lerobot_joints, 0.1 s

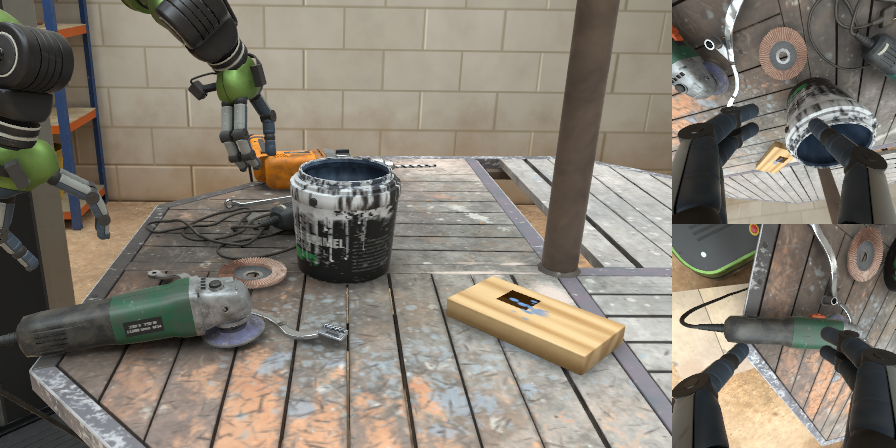R joints -17 5 69 -13 -89 -50, 446 -91 152, 7 34 -94, 36 87 34, 79, tips 0 -48 146, 12 48 147, -12 48 147. L joints -15 1 82 -42 -101 -50, 465 222 220, 19 15 -97, -38 92 7, 55, tips 0 36 146, 12 -36 147, -12 -36 147. Torso joints 845. Camera 1240 -415 476, -65 68 -35, 72 69 1
{"right_j1.pos": -17.0, "right_j2.pos": 5.3, "right_j3.pos": 68.7, "right_j4.pos": -13.3, "right_j5.pos": -89.2, "right_j6.pos": -50.2, "right_grip.pos": 63, "right_thumb_x.pos": 0.0, "right_thumb_y.pos": -48.4, "right_thumb_z.pos": 145.9, "right_index_x.pos": 11.5, "right_index_y.pos": 47.8, "right_index_z.pos": 146.8, "right_middle_x.pos": -11.5, "right_middle_y.pos": 47.8, "right_middle_z.pos": 146.8, "left_j1.pos": -14.9, "left_j2.pos": 1.1, "left_j3.pos": 81.6, "left_j4.pos": -42.1, "left_j5.pos": -100.6, "left_j6.pos": -49.6, "left_grip.pos": 43, "left_thumb_x.pos": 0.0, "left_thumb_y.pos": 36.1, "left_thumb_z.pos": 145.6, "left_index_x.pos": 11.5, "left_index_y.pos": -35.7, "left_index_z.pos": 146.6, "left_middle_x.pos": -11.5, "left_middle_y.pos": -35.7, "left_middle_z.pos": 146.6, "t1.pos": 845.0}

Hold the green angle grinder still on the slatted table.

{"right_j1.pos": -16.1, "right_j2.pos": 2.6, "right_j3.pos": 70.1, "right_j4.pos": -16.4, "right_j5.pos": -74.9, "right_j6.pos": -64.3, "right_grip.pos": 63, "right_thumb_x.pos": 0.0, "right_thumb_y.pos": -48.9, "right_thumb_z.pos": 145.9, "right_index_x.pos": 11.5, "right_index_y.pos": 48.3, "right_index_z.pos": 146.8, "right_middle_x.pos": -11.5, "right_middle_y.pos": 48.3, "right_middle_z.pos": 146.8, "left_j1.pos": -22.2, "left_j2.pos": 1.8, "left_j3.pos": 78.2, "left_j4.pos": -47.8, "left_j5.pos": -94.8, "left_j6.pos": -58.2, "left_grip.pos": 25, "left_thumb_x.pos": 0.0, "left_thumb_y.pos": 18.1, "left_thumb_z.pos": 141.6, "left_index_x.pos": 11.5, "left_index_y.pos": -21.7, "left_index_z.pos": 144.6, "left_middle_x.pos": -11.5, "left_middle_y.pos": -21.7, "left_middle_z.pos": 144.6, "t1.pos": 845.0}
